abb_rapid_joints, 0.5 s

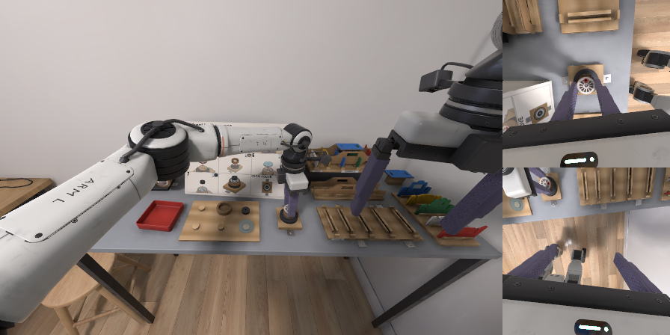R joints 126 41 -100 104 -60 97 -117, 404 -173 271, 0 0 -100, 0 -100 0, 128. L joints 95 3 -103 56 -77 78 -19, 566 1 63, 2 -7 -100, -94 -33 0, 40. Torso joints 355. Base. Camera 155 23 501, 79 22 -57, 27 -96 0
T_ROB_R: MoveAbsJ [126.1,40.7,-100.0,103.8,-60.4,97.2,-117.5], vmax, fine, tool0;
T_ROB_R: g_MoveTo 128.0;
T_ROB_L: MoveAbsJ [94.6,3.3,-103.2,56.1,-77.4,78.1,-19.4], vmax, fine, tool0;
T_ROB_L: g_MoveTo 39.5;
Set_torso [354.6];
Set_base [0.0,0.0,0.0];

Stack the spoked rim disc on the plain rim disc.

T_ROB_R: MoveAbsJ [126.1,40.6,-100.0,103.7,-60.4,97.2,-117.5], vmax, fine, tool0;
T_ROB_L: MoveAbsJ [93.3,-1.4,-104.8,49.6,-77.8,80.9,-21.3], vmax, fine, tool0;
T_ROB_L: g_MoveTo 30.6;
Set_base [-0.1,0.0,0.0];
